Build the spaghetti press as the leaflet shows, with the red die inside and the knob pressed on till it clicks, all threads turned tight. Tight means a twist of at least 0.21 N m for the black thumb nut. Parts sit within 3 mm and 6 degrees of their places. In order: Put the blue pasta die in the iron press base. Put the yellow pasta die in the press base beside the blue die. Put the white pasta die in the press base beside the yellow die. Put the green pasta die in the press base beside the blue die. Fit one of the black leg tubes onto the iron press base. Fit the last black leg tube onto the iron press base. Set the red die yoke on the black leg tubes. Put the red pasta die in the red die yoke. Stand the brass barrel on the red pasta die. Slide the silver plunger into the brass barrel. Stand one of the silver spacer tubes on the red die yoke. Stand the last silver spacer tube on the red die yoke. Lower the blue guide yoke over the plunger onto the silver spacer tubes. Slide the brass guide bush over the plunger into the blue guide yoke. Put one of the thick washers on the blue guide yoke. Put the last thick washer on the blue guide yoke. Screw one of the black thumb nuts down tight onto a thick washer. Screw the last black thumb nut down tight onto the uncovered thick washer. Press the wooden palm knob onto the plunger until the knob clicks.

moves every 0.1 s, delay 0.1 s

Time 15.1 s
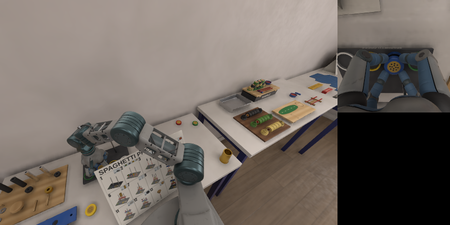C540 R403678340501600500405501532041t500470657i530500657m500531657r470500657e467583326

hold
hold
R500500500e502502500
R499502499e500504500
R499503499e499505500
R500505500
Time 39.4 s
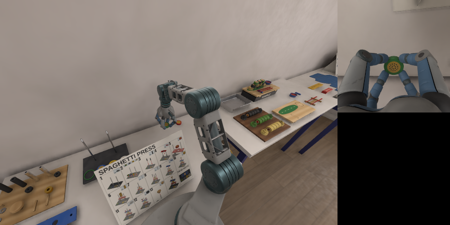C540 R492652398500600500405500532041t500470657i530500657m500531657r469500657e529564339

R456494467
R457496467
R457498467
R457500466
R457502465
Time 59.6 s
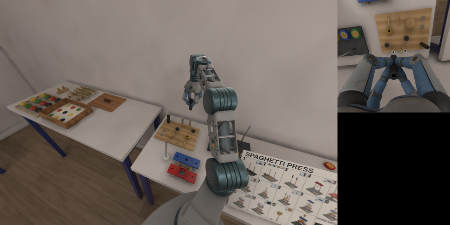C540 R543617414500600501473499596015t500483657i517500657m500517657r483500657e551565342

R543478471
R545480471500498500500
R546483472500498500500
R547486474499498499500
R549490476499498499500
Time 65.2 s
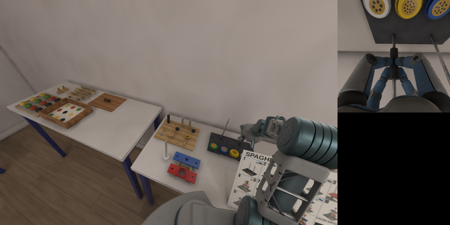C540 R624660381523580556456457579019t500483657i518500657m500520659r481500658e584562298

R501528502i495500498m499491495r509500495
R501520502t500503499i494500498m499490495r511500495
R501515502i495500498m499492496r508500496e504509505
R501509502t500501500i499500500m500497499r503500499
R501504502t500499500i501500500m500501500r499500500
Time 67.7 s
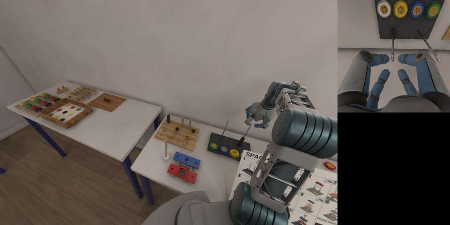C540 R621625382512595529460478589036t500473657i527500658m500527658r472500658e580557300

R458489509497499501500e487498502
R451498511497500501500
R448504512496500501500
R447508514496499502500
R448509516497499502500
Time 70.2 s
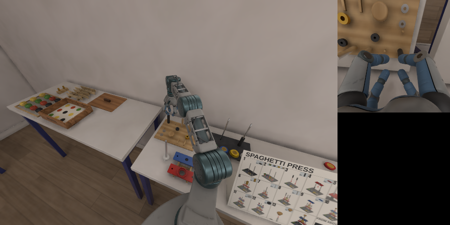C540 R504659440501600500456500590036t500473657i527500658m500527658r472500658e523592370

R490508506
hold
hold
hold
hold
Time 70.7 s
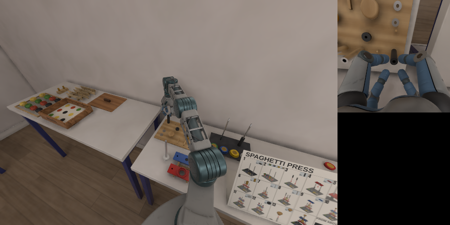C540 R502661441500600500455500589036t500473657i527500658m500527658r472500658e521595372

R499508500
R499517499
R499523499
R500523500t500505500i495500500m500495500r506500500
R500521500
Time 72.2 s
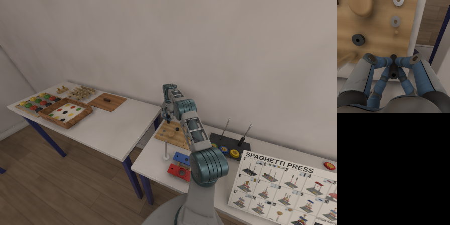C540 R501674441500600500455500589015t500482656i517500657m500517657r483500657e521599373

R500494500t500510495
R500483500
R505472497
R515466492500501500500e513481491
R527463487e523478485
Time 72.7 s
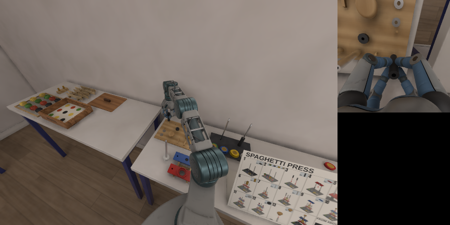C540 R504664440500600500455500589015t500482656i517500657m500517657r483500657e524593370

R535462483500501500500
R538462481500501500500
R539464480499502500500
R541466479
R543467479499501500500
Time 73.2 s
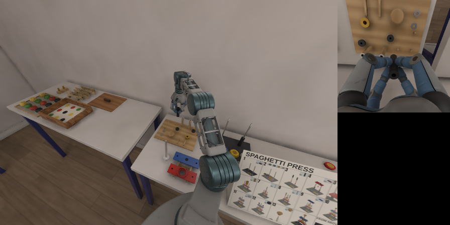C540 R524645430500600500457500591015t500482656i517500657m500517657r483500657e539579359

R543468478500501500500
R543469478
R544471478499501500500
R545472478499502500500
R545474477e527491478
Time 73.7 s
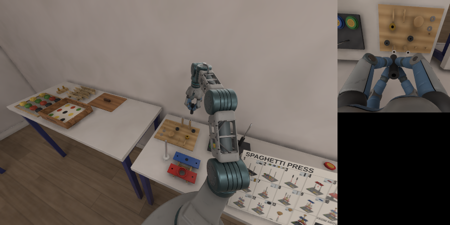C540 R547629418500600501459499591015t500482656i517500657m500517657r483500657e552568346

R546475477e526490480
R547477477499501500500e519486481
R548479477e512483479
R547483476500501500500e509484480
R550485476500502500500e508488484
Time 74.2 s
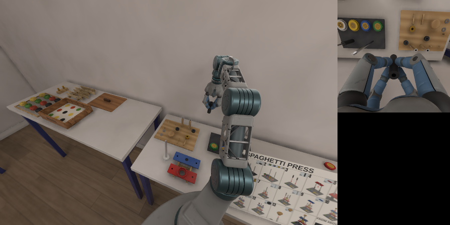C540 R572618405500600501461499592015t500482656i517500657m500517657r483500657e562561334

R549489477e506491489
R545493479e505495492
R537499483500501500500e504497496
R528506488e502499498
R516507493e502499499
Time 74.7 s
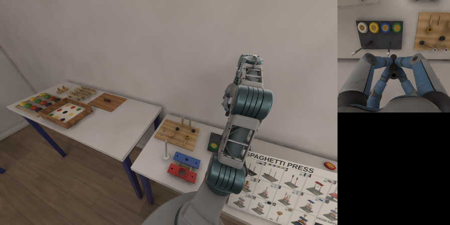C540 R593616395500600501463499593015t500482656i517500657m500517657r483500657e564558330

R506504497
R502500499
hold
hold
hold
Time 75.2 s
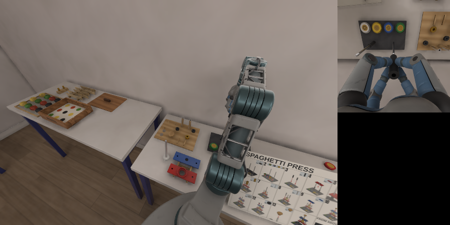C540 R595617394500600500463500593015t500482656i517500657m500517657r483500657e564558329

hold
R499500501
hold
hold
R500500501
hold
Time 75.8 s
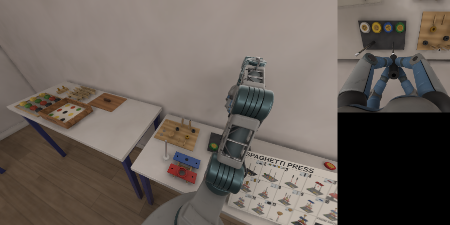C540 R595617395500600500463500593015t500482656i517500657m500517657r483500657e564558330

hold
hold
R500501499
R501503499
R501504499
R500504499
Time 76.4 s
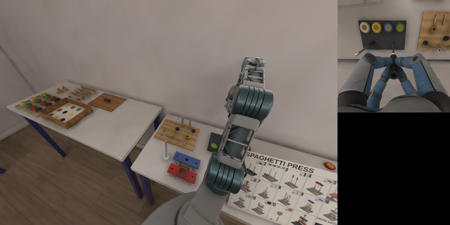C540 R595618395500600500463500593015t500482656i517500657m500517657r483500657e564558329

R499504500
R499503500
R500504500
R500504500
hold
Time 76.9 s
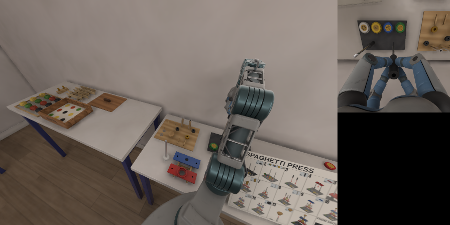C540 R595620395500600500463500593015t500482656i517500657m500517657r483500657e564558329

hold
hold
R500505499t500507496i485499492m500486492r515499492
R501511499t500506498i487499494m500488494r513499494
R501517500t500505498i489499495m500489495r511499495
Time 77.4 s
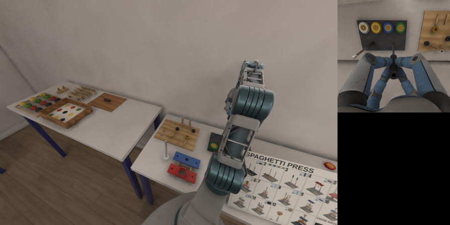C540 R595623394500600500463500593016t500482656i517500657m500517657r483500657e564558329

R500522500501500500500t500505498i490499495m500491495r510499495
R499525499506500497500t500504498i490499495m500492496r509499495
R499525498513500494500i491499495
R499524497516500493500i491499496r509499496
R499525497517500493500i492499496r508499496
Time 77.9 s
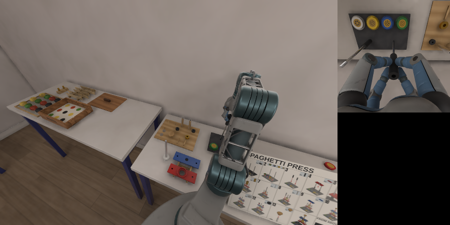C540 R596635394507599515463489592017t500482656i518500657m500518657r482500657e562555321

R499526498517500493500t500503499m500492496r508499496
R499526498517500493500i493499497r509499496
R499526498517500493500r509499496
R500527498517500493500i494499498r509499496
R500526498517500493500r510499495
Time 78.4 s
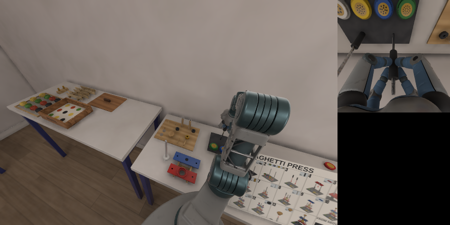C540 R595649394518588543460467585017t500482657i517500656m500518657r481500658e559552311

R500527499516500493500i494499498m500492496r510499495
R500531499510500495500
R500534500
R501533501
R501528501
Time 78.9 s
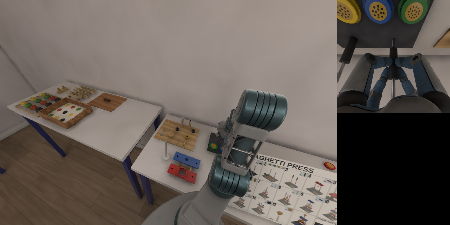C540 R595666393524580555457458580018t500482656i517500656m500519658r480500658e563554319

R500520501
R500514501t500502500i496500499m499493497r509500496
R501509501t500501500i499500500m500498499r503500499
R501505501t500499500i501500500m500501500r499500500
Rt500497500i503500500m500503500r497500500
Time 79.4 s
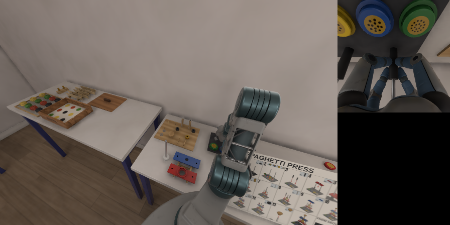C540 R595672394524580555457458580020t500481657i518500657m500521658r479500659e566557326

Rt500495500i505500500m500505500r495500500
Rt500491500i509500500m500507499r493500499
Rt500494501i509500501r495500499
Ri505500501m500503500r498500499
R500495500
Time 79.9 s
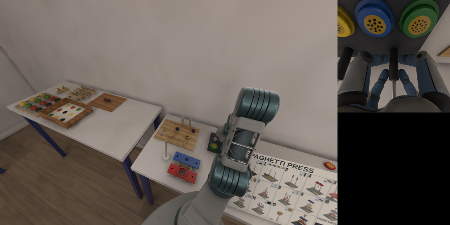C540 R595673394524580556457457580036t500473658i528500657m500528657r472500658e566557326

R500487500
R499476499
R499466499
R500458501498500501500
R501453502495500503500e488493464
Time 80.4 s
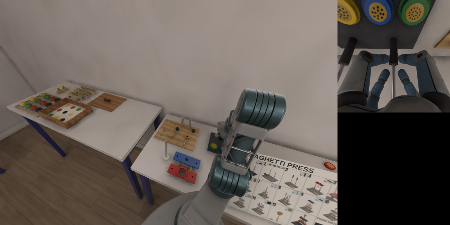C540 R595659394524580555457458580036t500473658i528500658m500528658r472500658e560553314

R501451502491500504500e491496472
R501450502487500506500
R501451503484500507500
R501454503483500507500
R498464496486500506500t500489500i511500500m500511500r489500500
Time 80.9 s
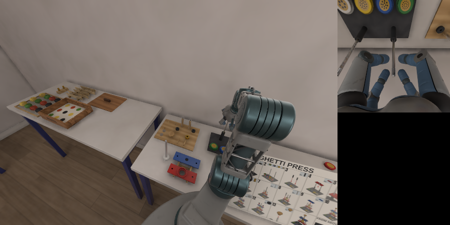C540 R595633394515592535461473588036t500473658i528500658m500528658r472500658e557552308

R492480486492500503500t500477500i523500500m500523500r477500500
R486494474496500502500t500474500i526500500m500525500r474500500
R480504465496499502500m500518499
R475510462496499502500r491500499
R469515464496499502500
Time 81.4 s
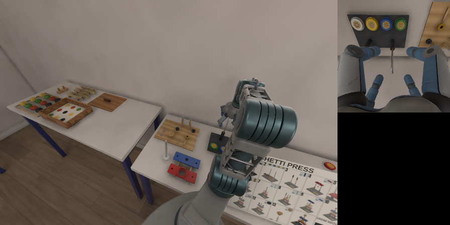C540 R587630380510596526461480590091t500445658i554500658m500554658r446500658e553552298

R465520467495499502500
R462523471495498502500
R461525475495498502500
R460526477495499502500e497505486
R464524481495499502500
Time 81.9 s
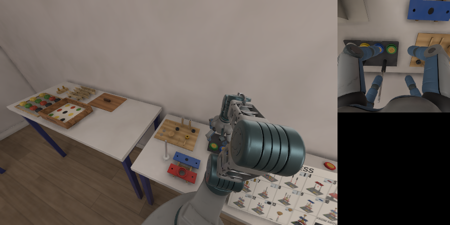C540 R567643365507598519459486590092t500444658i556500658m500556657r445500657e548555286

R471519485496499502500e508502494
R476515489497499501500e524498498
R478515489497499501500e532495503
R474518485497499502500e530493508
R467522482497499502500e523493512
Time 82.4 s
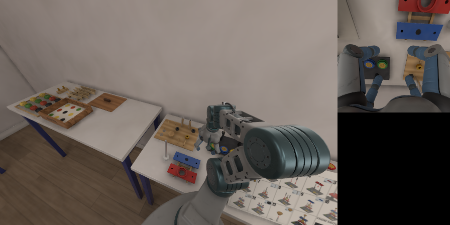C540 R552652357505599513458491590092t500444658i556500658m500556657r445500657e558554286

R463524478496498502500e514494517
R462525476495498502500e505496519
R461526474495498503500e497498520
R462526473496498503500
R465524474496499502500
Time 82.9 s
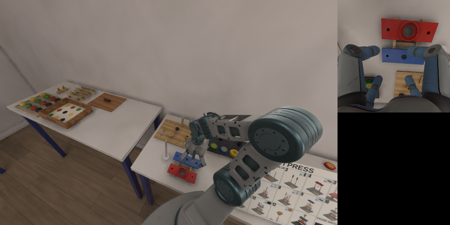C540 R533666344503600506457496590092t500444658i556500658m500556657r445500657e560552296

R468523476496499502500
R474521481496499502500e481505514
R482519486497499502500e483506510
R490513491e489505506
R495506497e496502502
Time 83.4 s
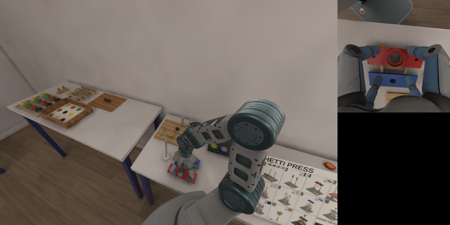C540 R521676335501600501456500590092t500444658i556500658m500556657r445500657e551554304

hold
hold
hold
hold
R501500500
hold
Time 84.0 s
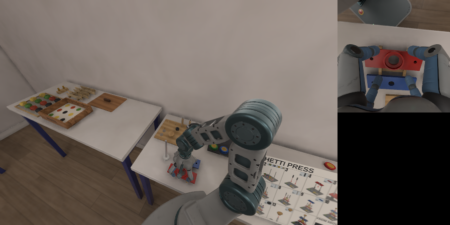C540 R521677335500600500456500590092t500444658i556500658m500556657r445500657e551554303

hold
R500501501
R500506501500502500500
R500511500500505500500t500505500i495500500m500495500r505500500
R499512500500506500500e492506505
R499510500500506500500t500505500i495500500m500495500r505500500e494506503
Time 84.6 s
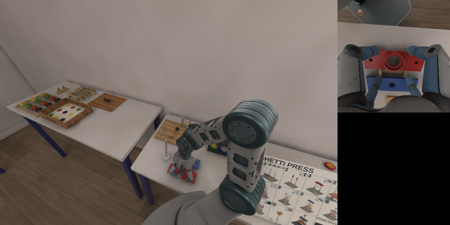C540 R521680335500600500460500592088t500447658i554500658m500554657r447500657e549555305

R500506499t500505500i495500500m500495500r505500500
R500502500t500505500i495500500m500495500r505500500
Rt500506500i495500500m500495500r505500500
Rt500506500i494500500m500495500r505500500
Rt500506500i494500500m500495500r505500500
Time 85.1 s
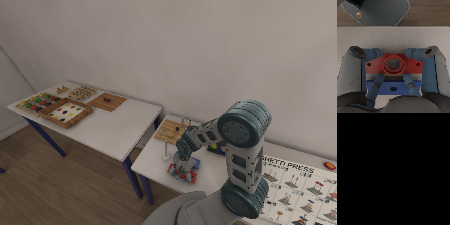C540 R521682335500600500463500593073t500454658i547500658m500547657r454500657e548556306

Rt500506500i494500500m500495500r505500500
Rt500501499i494500499m500495500r501500500
Rt500503499i497500499m500498500r502500500
Rt500511497i486500496m500487496r514500496
Rt500519494i474500491m500475491r525500491
Rt500524492i466500487m500467487r533500487
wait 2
R505492503
R511483506e515497484
R519475511
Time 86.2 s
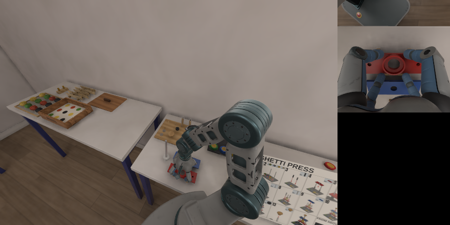C540 R522679336500600500463500593069t500456658i544500658m500544658r456500658e551555303

R526471514
R532468519
R537467521
R539466521
R539467522
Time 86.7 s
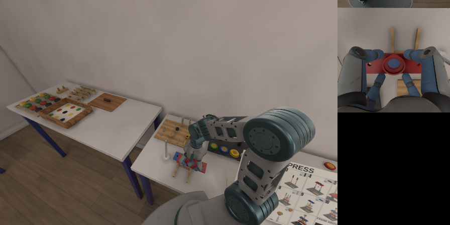C540 R538663345500600500463500593069t500456658i544500658m500544658r456500658e562553293

R539468522
R539468521
R539468522
R539468522
R540469522
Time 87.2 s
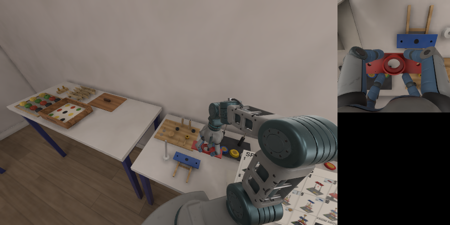C540 R559646356500600500463500593069t500456658i544500658m500544658r456500658e566552290

R540469522
R541471523
R541473525
R541476526
R542478528
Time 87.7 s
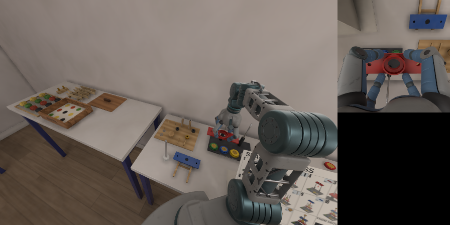C540 R581631368500600500463500593069t500456658i544500658m500544658r456500658e569554299

R542482530e516512533
R542487531e518515536
R540492530
R535495529
R526502523
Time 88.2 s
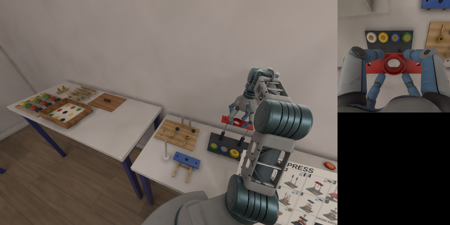C540 R603623383500600499463500593069t500456658i544500658m500544658r456500658e578562318

R517507515
R508505507
hold
hold
hold
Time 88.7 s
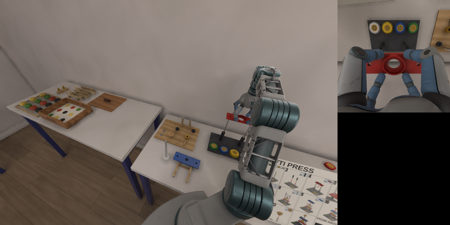C540 R610625388500600500463500593069t500456658i544500658m500544658r456500658e580564323

R500500500
R500501500500499500500
R500502500
R500502500
R500503500
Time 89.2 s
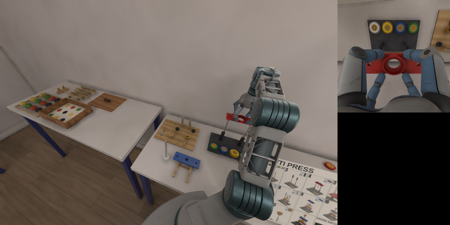C540 R610626388500600500463500593069t500456658i544500658m500544658r456500658e580564322

R499504499
R499504499
R500503500
R500503500
R500503500
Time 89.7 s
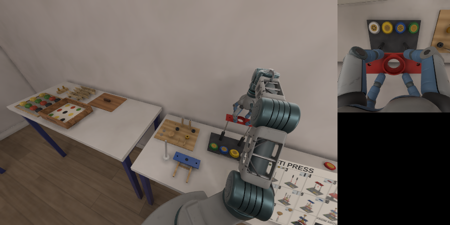C540 R610628388500600500463500593069t500456658i544500658m500544658r456500658e580564322

hold
hold
hold
R500508500
R500517500
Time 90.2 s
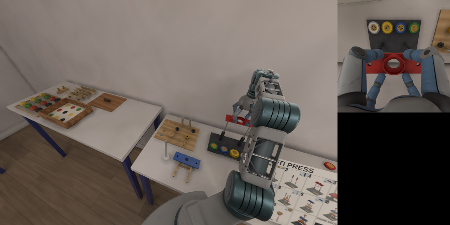C540 R610630388500600500463500593069t500456658i544500658m500544658r456500658e581564322

R500526500
R500531499
R500546499
R501549501i484500493m500484493
R501538499
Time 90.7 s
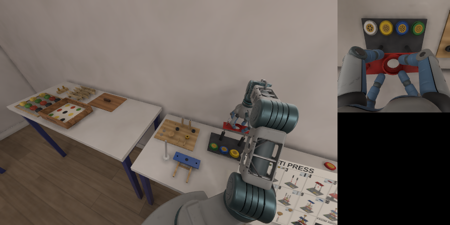C540 R609648388501600500462501593053t500457657i527500653m500528653r455500657e581567323

R501532499e507510503
R501525500
R501518499t500523493i486500494r533500488
R501511499t500515496i495500498m500494498r524500493
R501505500t500501499i512500503m500512503r506500498
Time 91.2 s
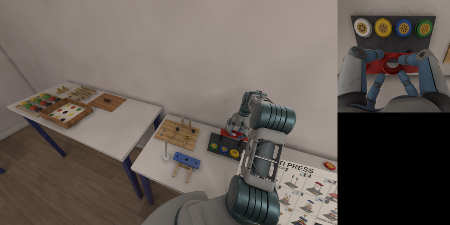C540 R610660388500600501462499593052t500457657i527500653m500528653r455500657e584570325

Rt500491500i525500504m500524504r493500500
Rt500489500i529500505m500528505r491500500
R499501500i522500503
Ri509500501m500508501
Rt500499500i501500500m500501500r498500500
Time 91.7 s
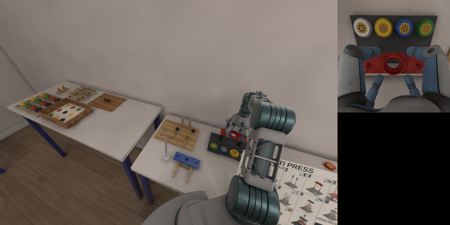C540 R610661388500600500463500593089t500446657i555500658m500554658r447500657e584571325

R500493500
R500482500
R500469500
R500460500
R500455499
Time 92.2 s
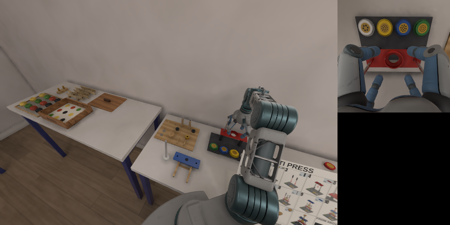C540 R610649388500600500463500593089t500446657i554500658m500554658r446500657e582567323

R501452499
R500450500
R499450501
R499452501e499500504
R500457500e499501506
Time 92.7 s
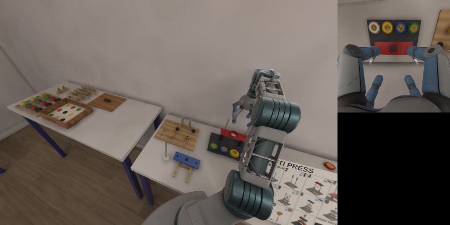C540 R610623388500600501463500593089t500446657i554500658m500554658r446500657e580564322

R501464499e498500508
R499473501
R499483501
hold
hold
